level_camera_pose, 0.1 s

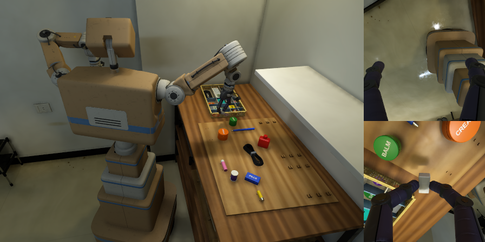R 240 767 1116, -13 99 -1, -76 -10 -64, 14, tips 0 -16 146, 0 14 146. L -507 717 1299, 0 100 0, 98 0 -20, 126, tips 0 75 146, 0 -74 147. Base. Camera 882, 1 60 80, 100 -1 0
R560692529487599499424490436014t500500500i500500500 L373679575500600500598500480126t500500500i500500500 B500500500

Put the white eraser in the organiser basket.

R569692540490599503414493449000t500505498i500493497
